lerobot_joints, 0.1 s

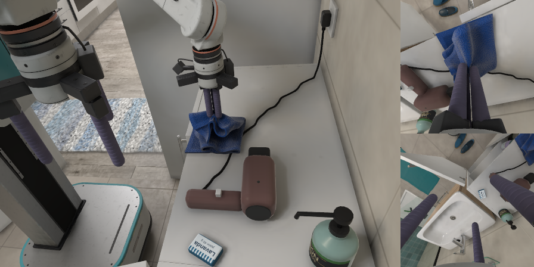R joints 152 51 38 98 -22 -107 64, 565 -348 285, 0 0 -100, 0 100 0, 116. L joints 122 -7 34 63 -6 -76 51, 696 -34 96, 0 0 -100, 14 99 0, 10. Torso joints 706. Camera 818 -636 563, -21 73 -65, 98 16 -13
{"right_j1.pos": 151.8, "right_j2.pos": 50.9, "right_j3.pos": 38.1, "right_j4.pos": 97.8, "right_j5.pos": -21.8, "right_j6.pos": -107.4, "right_j7.pos": 63.8, "right_grip.pos": 100, "left_j1.pos": 121.6, "left_j2.pos": -7.3, "left_j3.pos": 33.6, "left_j4.pos": 63.1, "left_j5.pos": -6.1, "left_j6.pos": -75.8, "left_j7.pos": 50.8, "left_grip.pos": 8, "t1.pos": 705.6}

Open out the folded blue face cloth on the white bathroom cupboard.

{"right_j1.pos": 151.8, "right_j2.pos": 50.9, "right_j3.pos": 38.1, "right_j4.pos": 97.8, "right_j5.pos": -21.8, "right_j6.pos": -107.4, "right_j7.pos": 63.8, "right_grip.pos": 100, "left_j1.pos": 121.7, "left_j2.pos": -7.1, "left_j3.pos": 33.6, "left_j4.pos": 63.2, "left_j5.pos": -5.9, "left_j6.pos": -76.1, "left_j7.pos": 50.7, "left_grip.pos": 8, "t1.pos": 705.6}
